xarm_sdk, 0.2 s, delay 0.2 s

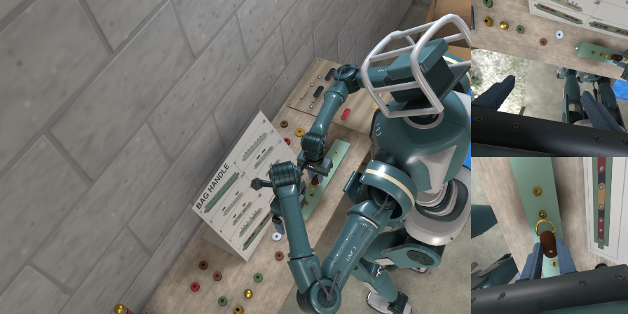R 318 85 54, 0 0 -100, 100 3 0, 23. L 250 344 293, 0 0 -100, 0 -100 0, 110. Base. Camera -143 828 1493, 44 -39 -81, -83 -53 -19
right.set_servo_cartesian([318.0, 84.9, 54.4, -179.8, -0.2, 92.0])
right.set_gripper_position(178)
left.set_servo_cartesian([249.9, 343.7, 293.0, -180.0, 0.0, 0.1])
left.set_gripper_position(850)
base.move(0.0, 0.0, 0.0)

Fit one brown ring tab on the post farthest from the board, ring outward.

right.set_servo_cartesian([314.4, 117.2, 44.6, -179.9, -0.5, 90.5])
right.set_gripper_position(0)
left.set_servo_cartesian([249.8, 343.7, 293.0, -180.0, 0.0, 0.1])
base.move(-0.1, 0.0, 0.0)
